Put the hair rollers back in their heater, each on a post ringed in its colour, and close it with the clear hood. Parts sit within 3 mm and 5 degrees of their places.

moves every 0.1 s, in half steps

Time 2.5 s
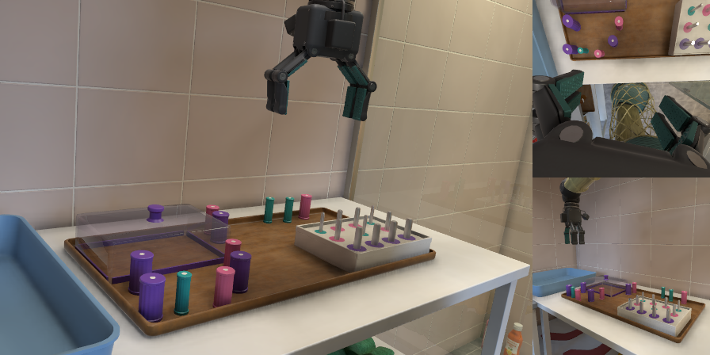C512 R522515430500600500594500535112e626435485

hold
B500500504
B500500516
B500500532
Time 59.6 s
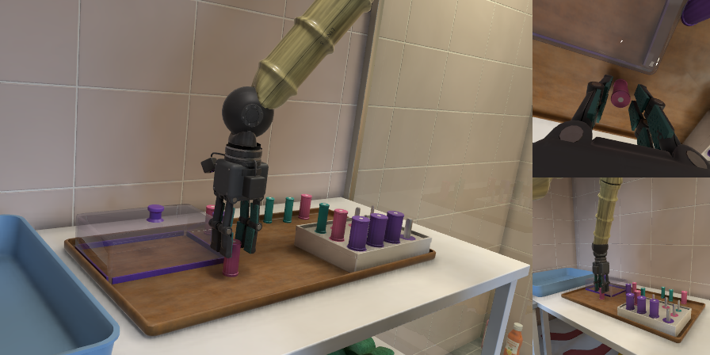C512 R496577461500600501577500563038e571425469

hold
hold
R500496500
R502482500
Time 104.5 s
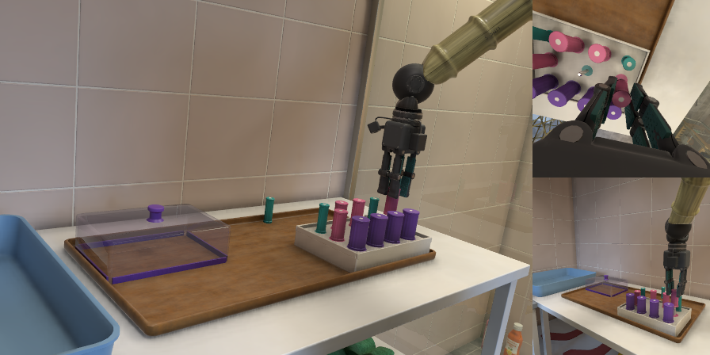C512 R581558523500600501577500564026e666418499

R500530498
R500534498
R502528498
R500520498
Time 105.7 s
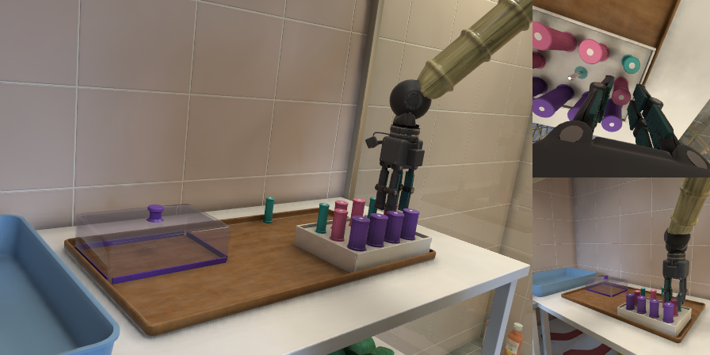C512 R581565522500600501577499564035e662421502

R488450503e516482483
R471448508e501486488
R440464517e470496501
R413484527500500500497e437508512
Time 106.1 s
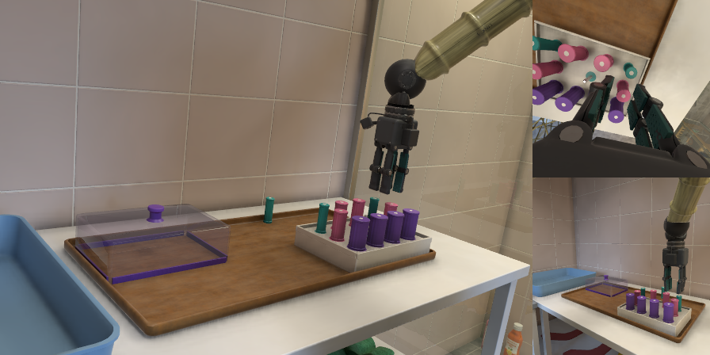C512 R574555524500600501577499564035e661418500

R399496533e418518517
R397500533e416522517
R397498531500500502500e416526515
R397500531e417528513
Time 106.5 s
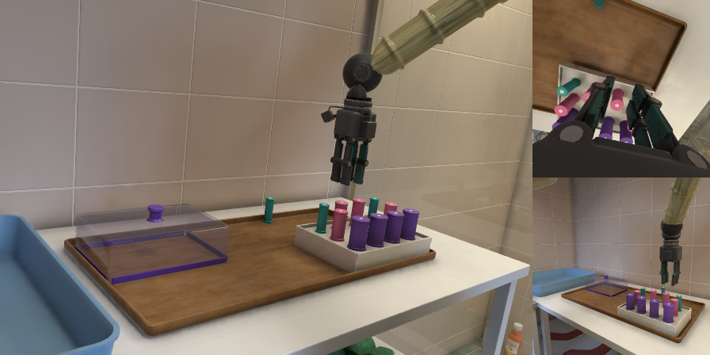C512 R552554532501600500577499563032e643423503

R397502533e417532511
R397504531e417534509
R395510531e415542509
R399516531e413546506
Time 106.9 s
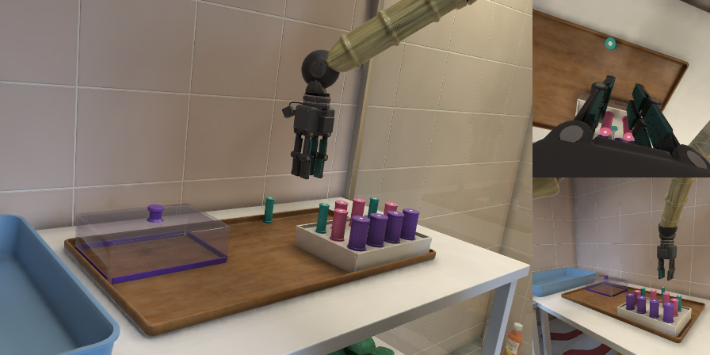C512 R530556539501600500577500563032e624431505

R411528528e421548505
R427536526e431548504
R452540518
R475538510
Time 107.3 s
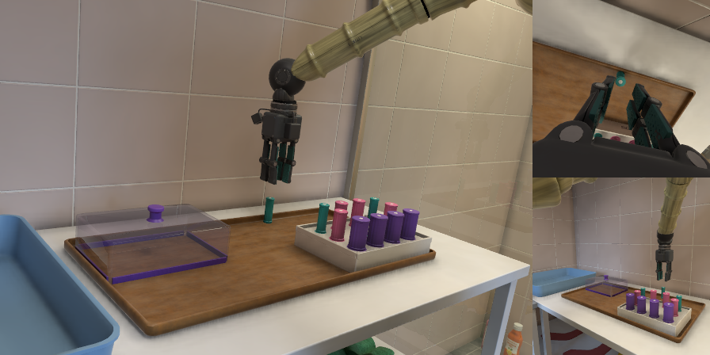C512 R514563544501600500577500563032e609441506

R490528501
R498516500
R500506500
hold
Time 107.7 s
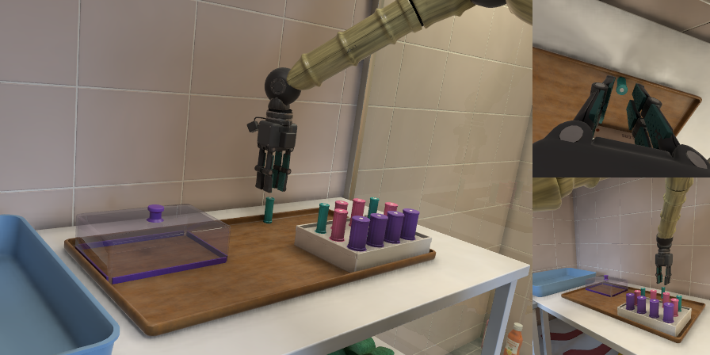C512 R513567544500600500577500563032e607444507

R502498500
hold
hold
R500500498e485486487
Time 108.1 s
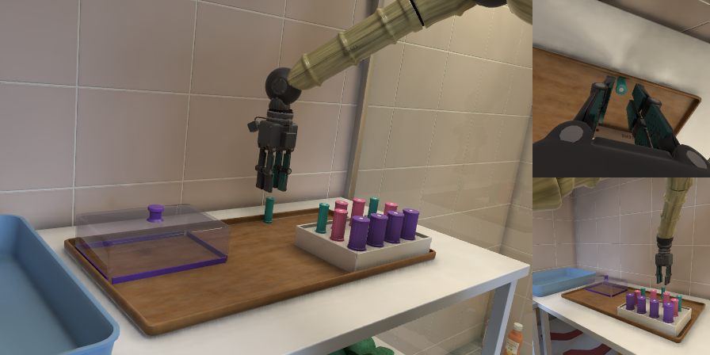C512 R513567544500600501577500563032e607444507

Re468472471
Re461470466
Re463472467
Re466476471
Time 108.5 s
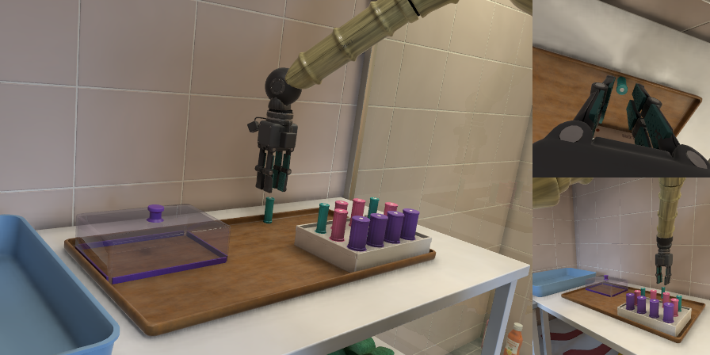C512 R513567544500600501577500563032e600438501

hold
hold
R500500500
R498500500
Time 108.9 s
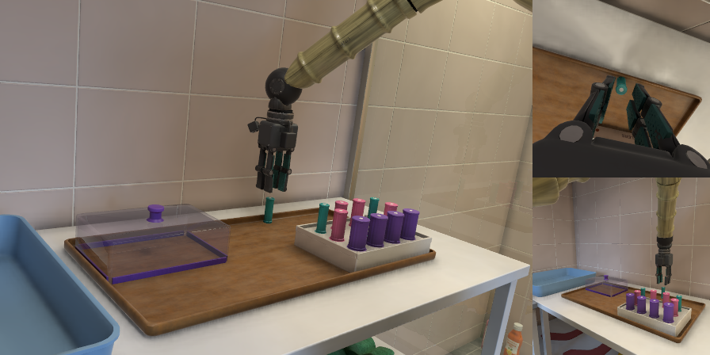C512 R513567544500600500577500563032e597437499

hold
hold
R500510498
R502522500e511522517
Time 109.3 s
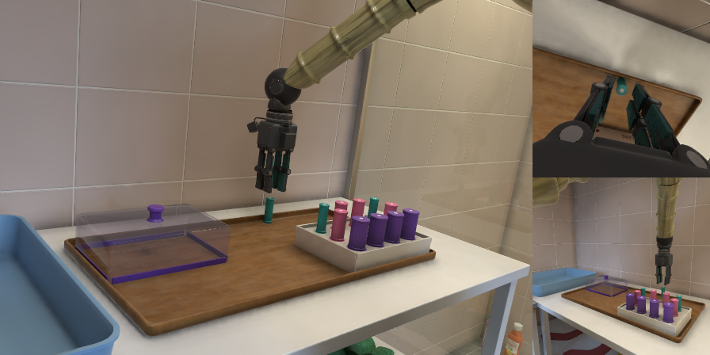C512 R513568544500600501577500563032e597438499

R502534502e518536528
R502540502e515540529
R500532500e512534523
R498520498e511524517
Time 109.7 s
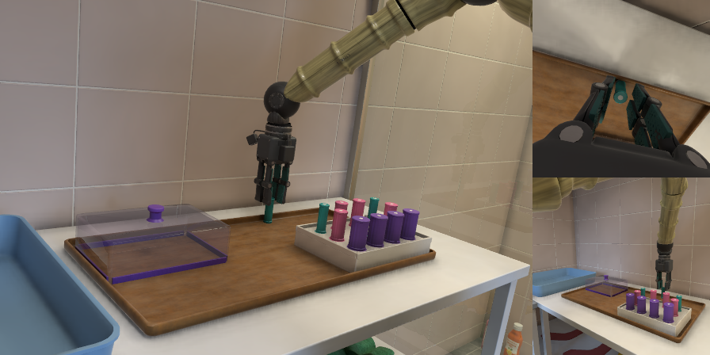C512 R513576545500600500577500563032e600445505

R498508498e507512509
Re504504504
hold
R500498498500500500468
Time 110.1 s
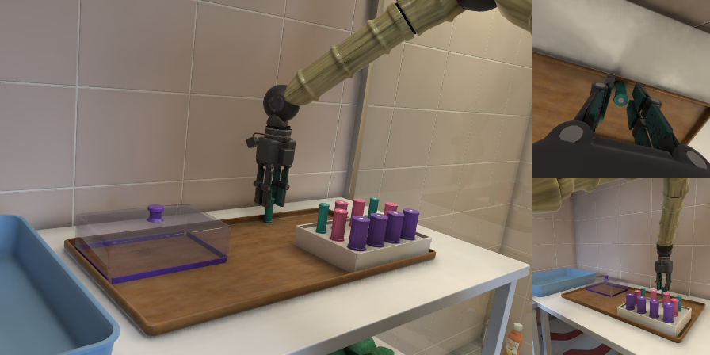C512 R513577545500600501577500563032e601447506

hold
hold
hold
hold
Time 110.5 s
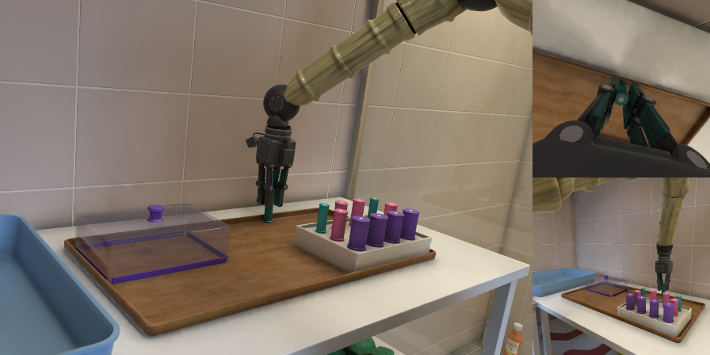C512 R513577545500600501577500563018e601447506

R500484498e514496503
R502464496e531492509
R513436493
R523416484
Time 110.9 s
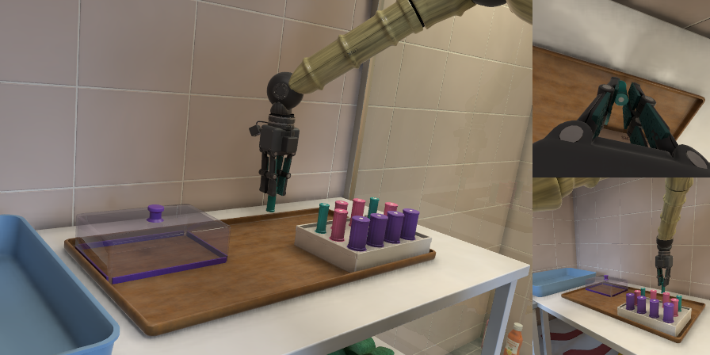C512 R515567544500600501577500563018e607444507

R541412469
R558420457e568428482
R575438448e574428478
R583456443e576436481
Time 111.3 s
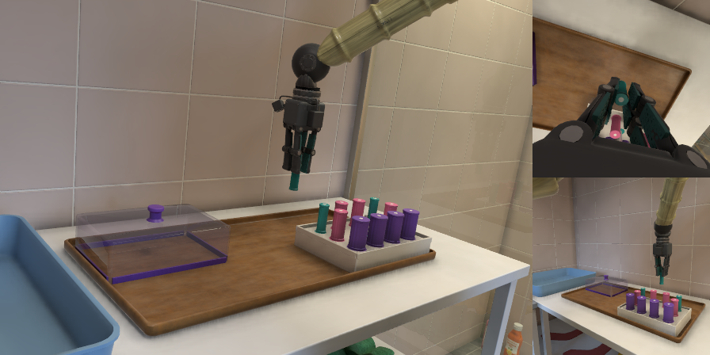C512 R528551534499600501577500563018e621429503

R590472440e578446481
R592482438e578452481
R594492436e574458480
R594498436e570462478
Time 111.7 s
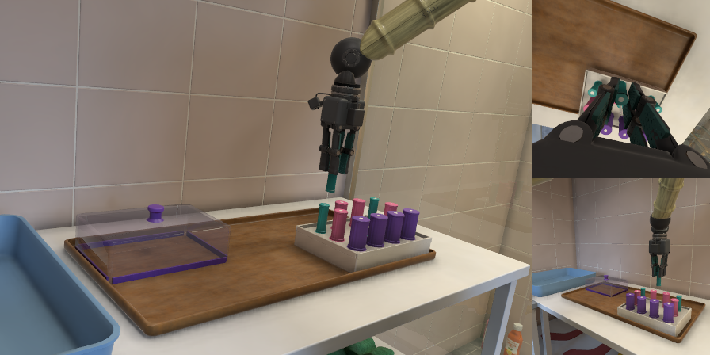C512 R548548521499600501577500563018e638417499

R588504437e564468480
R579506443e556474481
R560516459e533484487
R538528473
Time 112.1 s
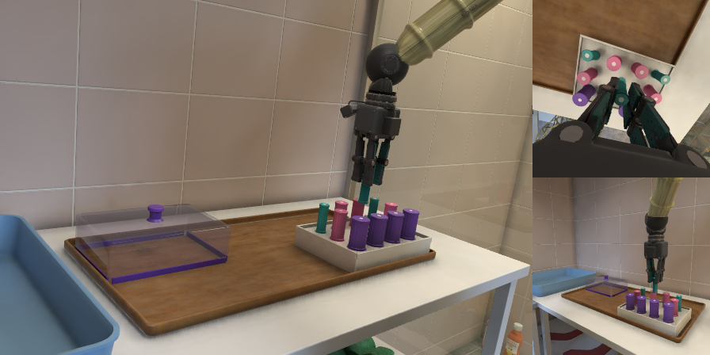C512 R563550510499600501577500564018e650411494

R517528487
R504520496
R500510498
R500502498
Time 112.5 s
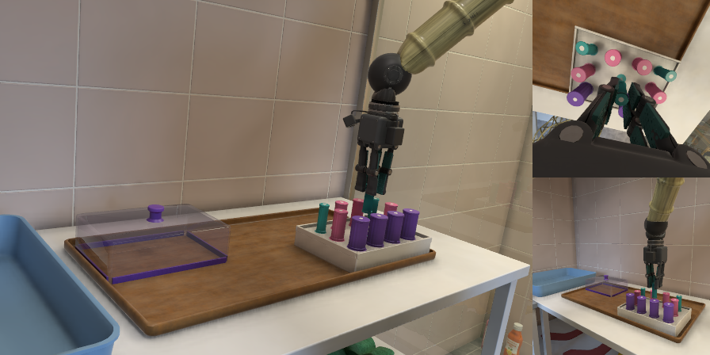C512 R564554509500600501577500563018e649412495

hold
hold
R498500500
hold
hold
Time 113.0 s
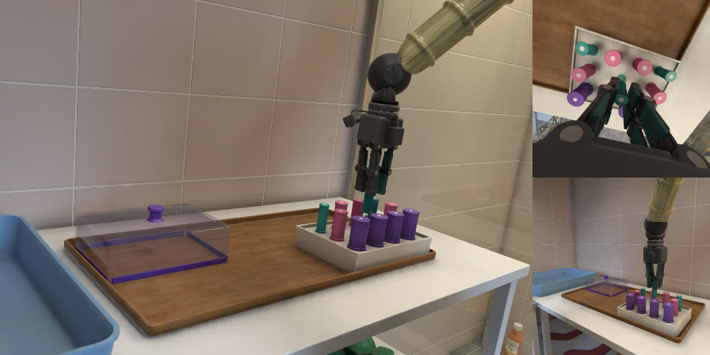C512 R564554509500600501577500563018e649412495

hold
R500500500
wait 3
R500500498
R500504500
R502508500
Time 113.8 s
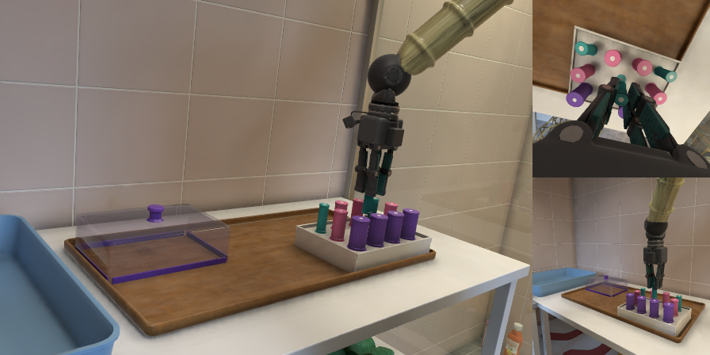C512 R564555509500600501577500563018e649413495

R500510500
R500510498
R500508498
R500508500
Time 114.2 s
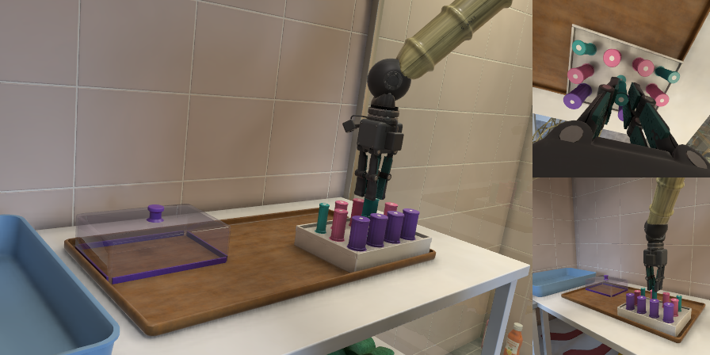C512 R565557509500600501577500563018e648414496

hold
hold
hold
R500510498
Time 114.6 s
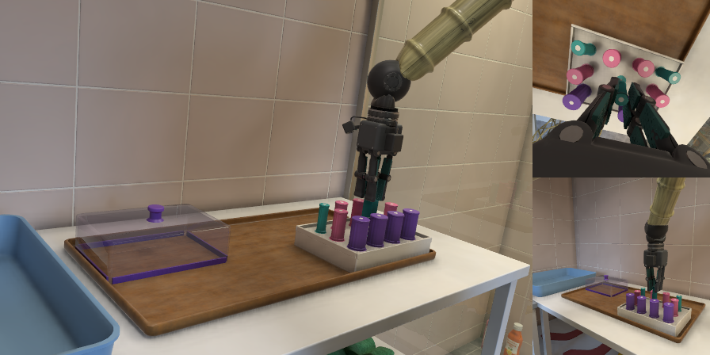C512 R564558509500600500577500563018e648414497

R500522498
R498532500e473508506
R498534500e473508506
R500526498
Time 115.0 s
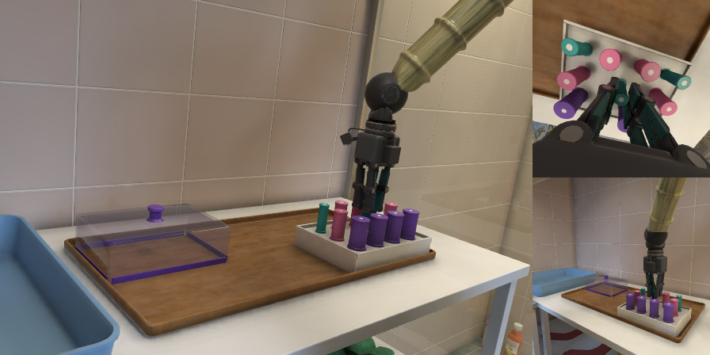C512 R564565509500600501577500563018e643416498

R500518498
R500510500
R500506500500500500510
hold
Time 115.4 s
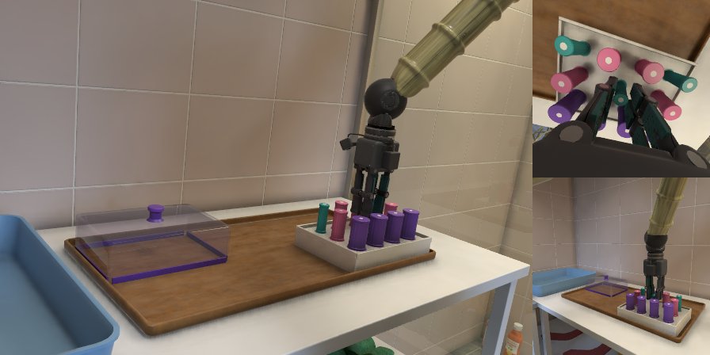C512 R564567509500600501577500563029e642417499

hold
hold
R500498498
R500482498
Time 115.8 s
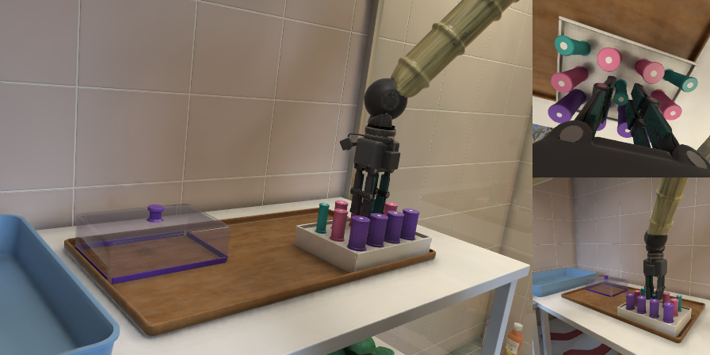C512 R565566509500600501577500563028e642417499

R498464500
R498450500e525478484
R492448495
R469460487
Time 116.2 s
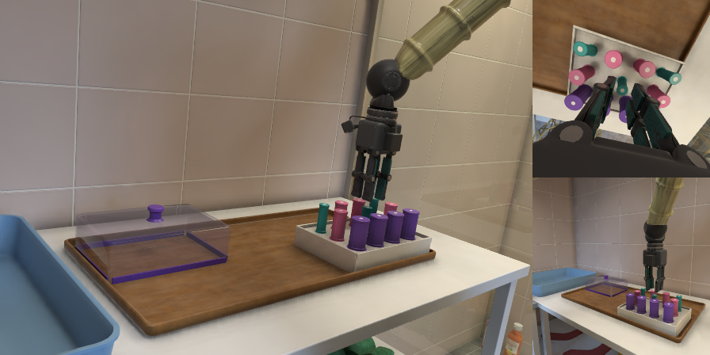C512 R563556509500600501577500563028e647413496

R442476479500500500518
R418492471e429498490
R405498466e411500488
R401498463e411506488
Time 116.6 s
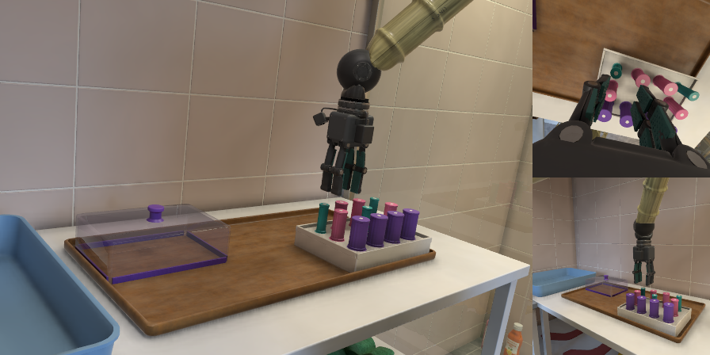C512 R545554502500600501577499563046e633413494

R401498463e413510488
R401500465e415514486
R401500465e417516485
R399500463e419518483
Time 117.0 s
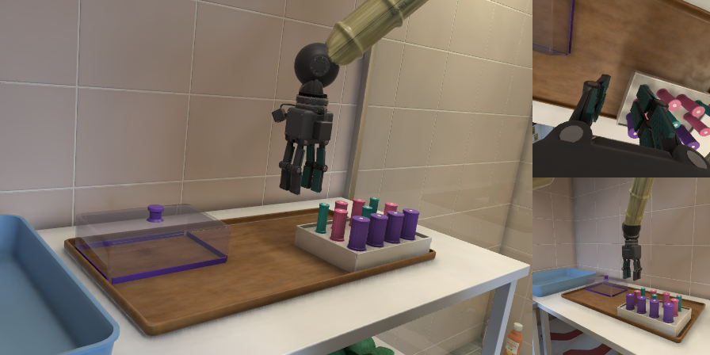C512 R523554495500600501577499563046e614415491

R401500461e419520481
R403500463e422522479
R401500465e424524477
R403500465e426526477
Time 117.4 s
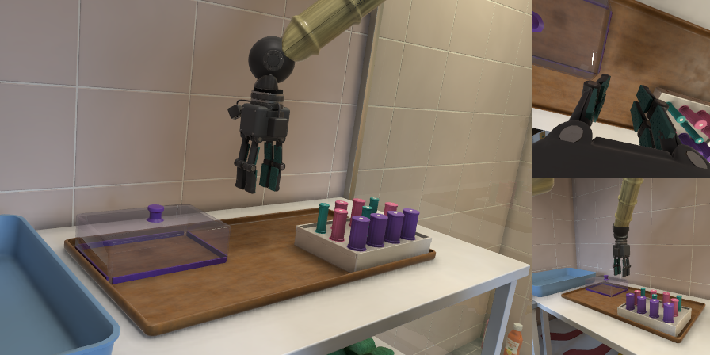C512 R502554487500600501577499563046e597420486

R403500465e426528475
R403500465e428530474
R401502463e428534472
R403504465e428536470
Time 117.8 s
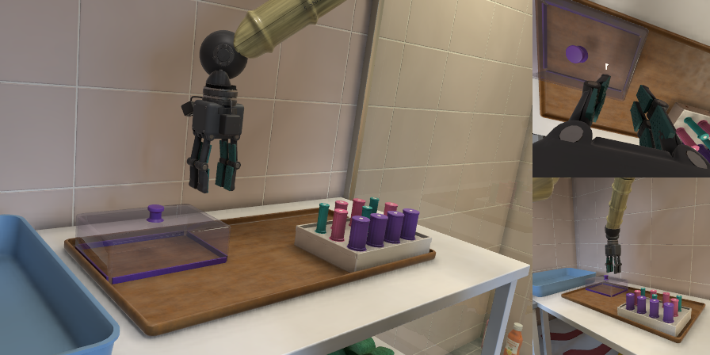C512 R480554479500600501577499563046e580427480

R403504465e429540468
R410508468e434542470
R422512471e442540473
R444518479e456534478
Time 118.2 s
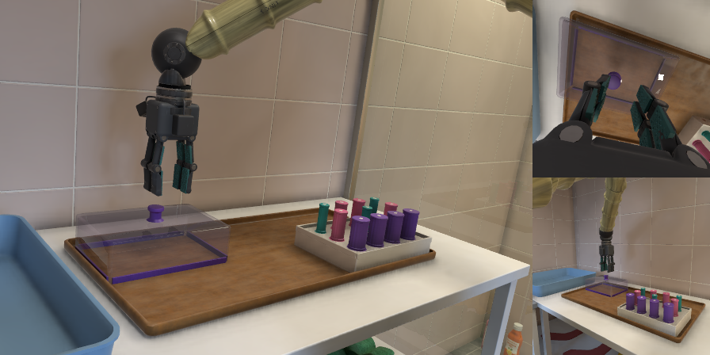C512 R461557473500600501577499563046e566436473

R465520487e469526485
R484518495
R494512497
hold
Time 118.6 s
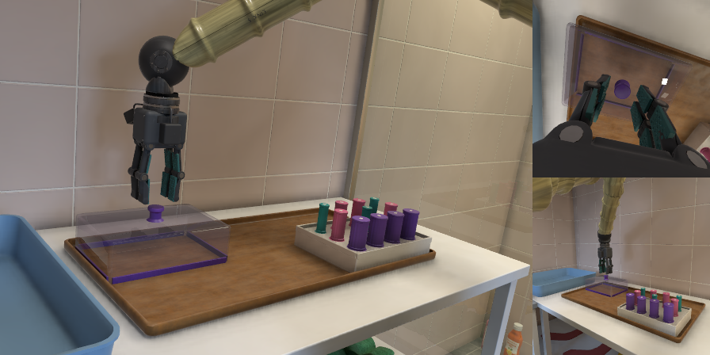C512 R458560471500600501577500563046e561440471

hold
R502500502
hold
hold
hold
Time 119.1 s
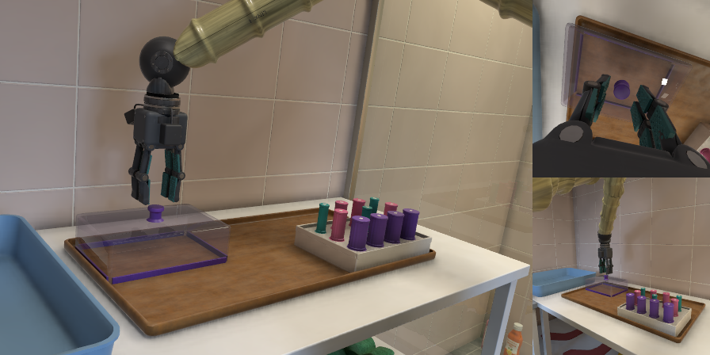C512 R458560471500600501577500563046e561440471

hold
R502498498
hold
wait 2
Re495494490
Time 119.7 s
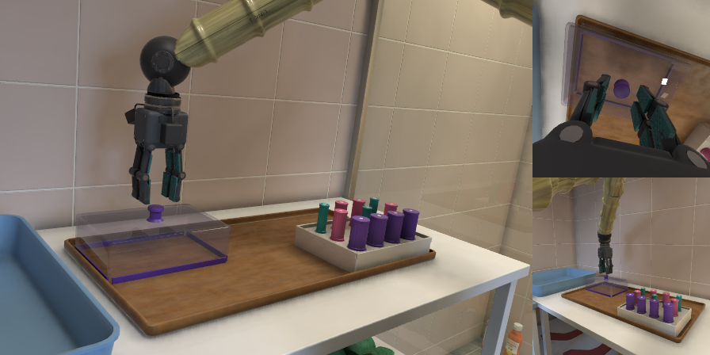C512 R458560471500600501577500563046e561440471

Re488484473
Re483478460
Re482476456
Re487484467
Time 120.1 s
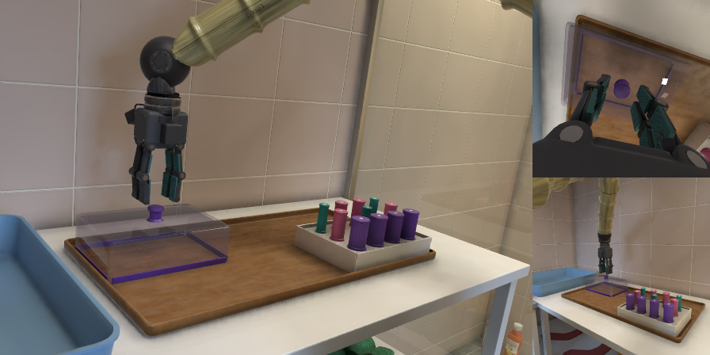C512 R458560471500600501577500563046e558436464

hold
hold
hold
hold
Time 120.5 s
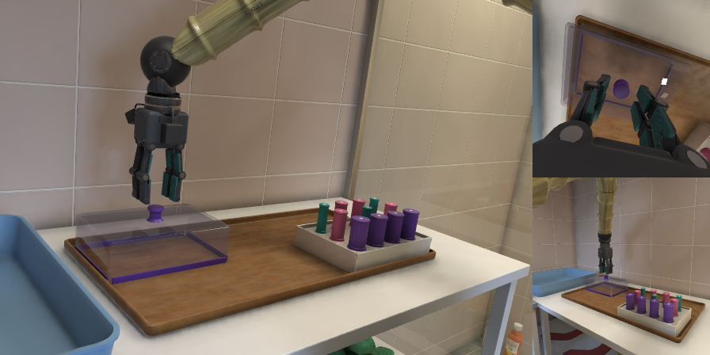C512 R458560472500600501577500563046e558435462

R500512498
R502524500e499518516
R502532500e502528528
R502530502e503530530
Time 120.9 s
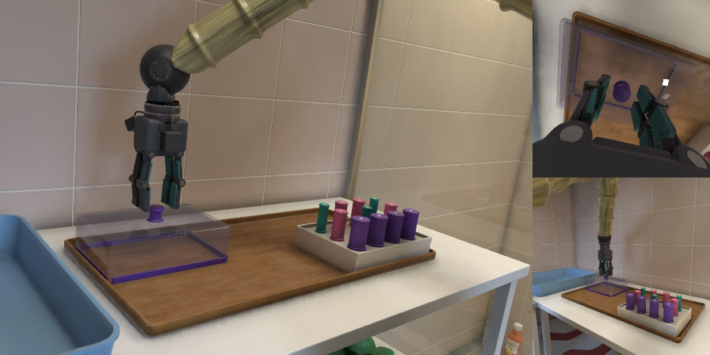C512 R459564471500600501577500563046e558439465

R502524500e504526526
R500514498e502518518
hold
hold
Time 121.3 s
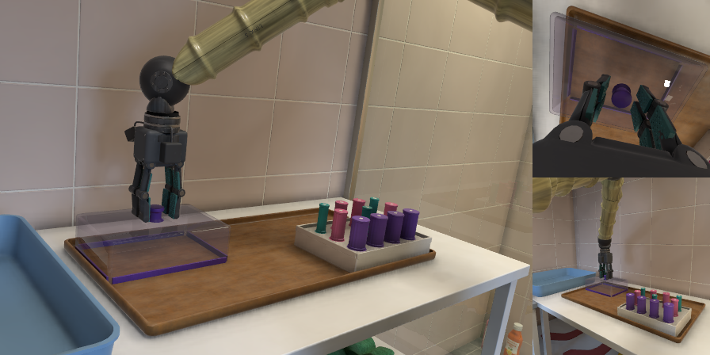C512 R459568471500600501577500563046e558443469

hold
R500500500500500500471
R500500500
hold
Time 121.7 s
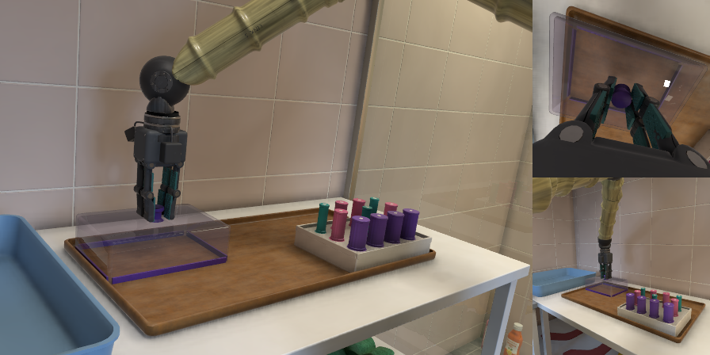C512 R459568471500600501577500563027e558443469

hold
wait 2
R500490500
R500478500
R504458500
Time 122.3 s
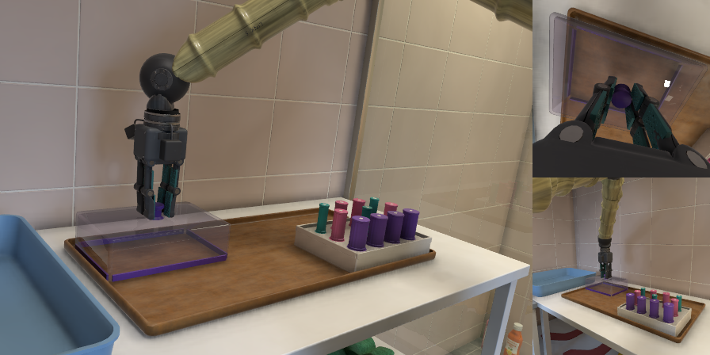C512 R459566471500600501577500563027e559442470

R512436503
R523422508e536448501
R537416513e548440504
R555422517e559438513
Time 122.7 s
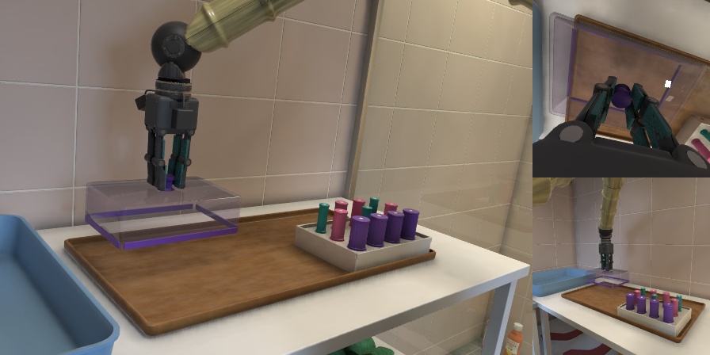C512 R464551473500600501577500563027e567431470

R568434522e569440518
R578450527e572446520
R586464530e576454523
R592474532e578458525
